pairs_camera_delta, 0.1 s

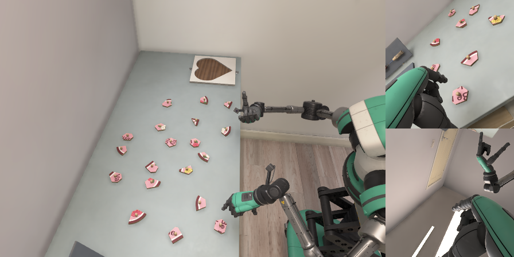R 206 -95 1248, -39 -49 -78, -21 87 -44, 72, tips 15 -12 123, 15 106 124, 6 44 74, -10 40 66, -21 39 60. L 174 307 1124, -1 70 71, 99 11 -10, 72, tips 15 12 123, 15 -106 124, 6 -44 74, -10 -40 66, -21 -38 60. Base. Camera 1942, 0 -71 -70

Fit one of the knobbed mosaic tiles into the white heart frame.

R: position x=-18 y=-12 z=+35 rotation rx=-16.5 ry=+5.6 rz=-12.8 grip=-1 thumb thumb_x=+0 thumb_y=+0 thumb_z=+0 index index_x=+0 index_y=+0 index_z=+0 middle middle_x=+0 middle_y=+0 middle_z=+0 ring ring_x=+0 ring_y=+0 ring_z=+0 little little_x=+0 little_y=+0 little_z=+1 | L: position x=+0 y=+0 z=+0 grip=-1 thumb thumb_x=+0 thumb_y=+0 thumb_z=+0 index index_x=+0 index_y=+0 index_z=+0 middle middle_x=+0 middle_y=+0 middle_z=+0 ring ring_x=+0 ring_y=+0 ring_z=+0 little little_x=+0 little_y=+0 little_z=+0
